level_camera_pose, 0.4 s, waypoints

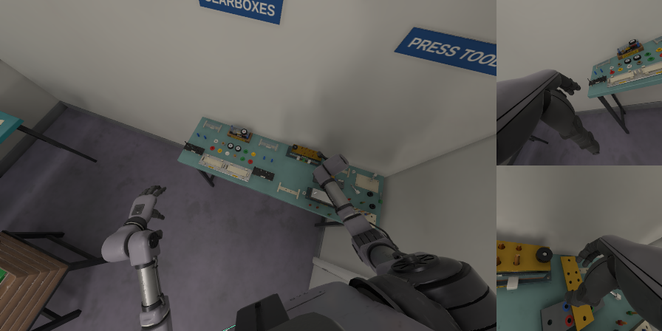R 440 850 330, 0 100 0, 82 0 57, 60, tips 16 10 125, 24 85 125, 5 86 125, -11 40 66, -27 38 59. L -354 701 107, 1 97 23, 10 23 -97, 96, tips 15 12 123, 26 -105 124, 5 -106 125, -16 -106 122, -40 -102 103. Base. Camera 933, 0 93 36, 100 0 0
R610712333500600500582500557060t500500500i500500500m500500500r500500500l500500500 L411675277501597523510523403096t500500500i500500500m500500500r500500500l500500500 B500500500

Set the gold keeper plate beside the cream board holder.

R614718330500600500599500513063t500497500i500501500r500500501l500500501
